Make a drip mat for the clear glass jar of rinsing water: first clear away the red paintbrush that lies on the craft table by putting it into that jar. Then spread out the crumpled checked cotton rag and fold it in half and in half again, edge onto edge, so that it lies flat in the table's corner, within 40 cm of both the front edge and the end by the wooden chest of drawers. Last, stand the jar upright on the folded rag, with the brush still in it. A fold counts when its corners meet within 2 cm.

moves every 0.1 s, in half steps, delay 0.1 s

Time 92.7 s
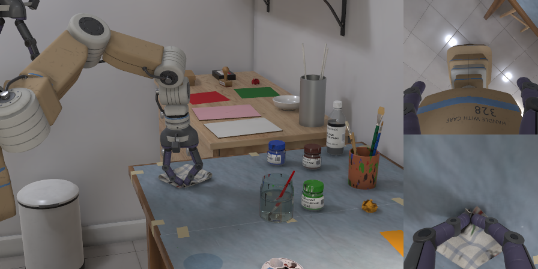C519 R489652602506600508401505510001t500491645i500509645e439559575 L394574593500600500587500450126t500575646i500426647e340528599

R502466490510486503500t500495501i500506501
R502466486511480506500t500495501i500506501
R502474488512480504500
R500480490510484503500t500498500i500502500
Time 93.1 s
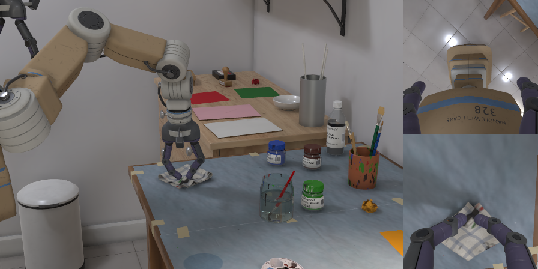C519 R490646600503599514400503501012t500485646i500514647e440555573 L394573593500600500587500450126t500575646i500426647e340528599

R499488494
hold
hold
hold
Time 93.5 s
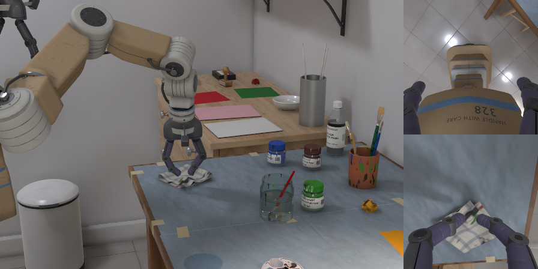C519 R490644599500598518400501494016t500484646i500516647e442554571 L394573593500600500587500450126t500575646i500426647e340528599

hold
hold
R498498498
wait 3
R496500499493496495500t500498500i500502500
R495504503485492492500
R493506507481488489500
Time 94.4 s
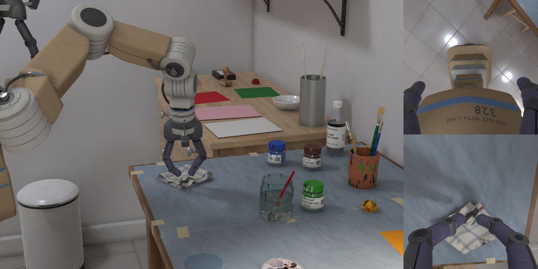C519 R490645599501599516400502493016t500483646i500516647e441554572 L394573593500600500587500450126t500575646i500426647e340528599

R495508507479488489500
R495512505483490489500
R495516503489494494500
R496516499
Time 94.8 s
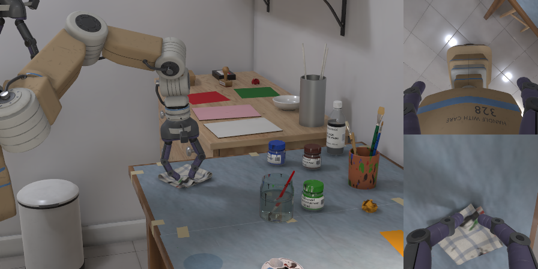C519 R490647600507600503402508484019t500482646i500518647e437558575 L394573593500600500587500450126t500575646i500426647e340528599

R496514497
R498510500
R496508499
hold
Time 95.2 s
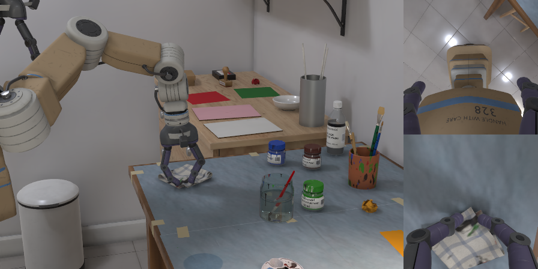C519 R490651601508600501402508483019t500482646i500518647e437561576 L394573593500600500587500450126t500575646i500426647e340528599

hold
R498498498
hold
Ri500501501
Ri500502501
R500500500500500502500
hold
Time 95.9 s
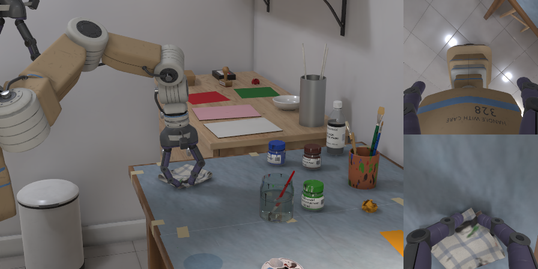C519 R489651600508600501402508483019t500482646i500517646e437561576 L394573593500600500587500450126t500575646i500426647e340528599

hold
hold
Re507496497
Ri500502501e511486492
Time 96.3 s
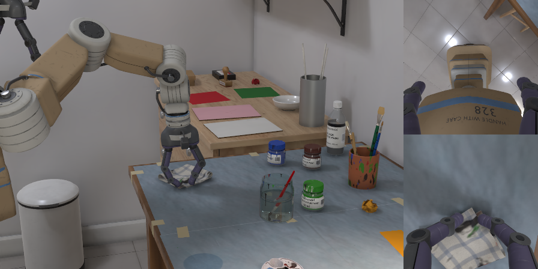C519 R490651601507600501402507483019t500482646i500517646e439561575 L394573593500600500587500450126t500575646i500426647e340528599

Re516480488
R498500498t500501500i500501501e514480488
R496500497500500498500t500505500i500496501e505486493
R492500497501500496500i500496500e492496501
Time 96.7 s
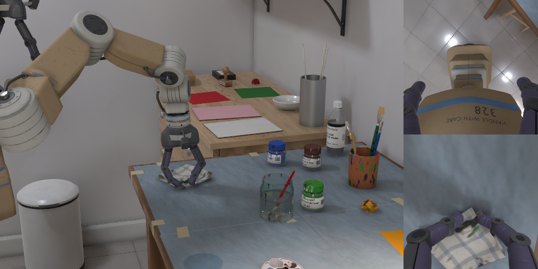C519 R490651601507600501402507483019t500482646i500517646e441557573 L394573593500600500587500450126t500575646i500426647e340527599

R490500497501500492500t500505500i500496500e481498505
R488500498501500492500t500502500e477496505
R490500498501500492500t500505498i500493498e486494502
Rt500509496i500488495
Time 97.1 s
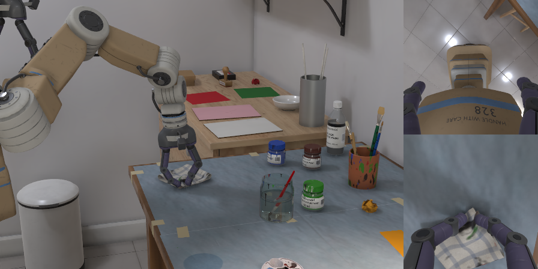C519 R488652600510599502402510483009t500487646i500512646e437555573 L394574593500600500587500450126t500575646i500426647e340528599

Rt500511495i500486494
hold
hold
R496494497
